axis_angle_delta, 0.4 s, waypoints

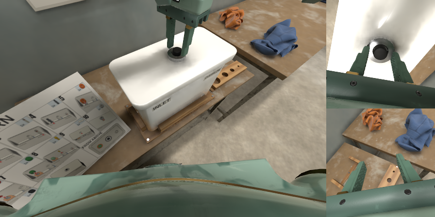R 618 -452 373, 76 -31 -57, -37 -93 1, 60. L 483 -71 311, 0 0 -100, 74 67 0, 43. Base. Camera 183 -5 504, 47 -4 -88, -8 -100 0

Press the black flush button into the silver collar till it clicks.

right position: 0.0 0.0 0.0
left position: 0.2 0.6 2.2; rotation: 0.34 -0.56 -0.76 1.3
base: 0.0 0.0 0.0
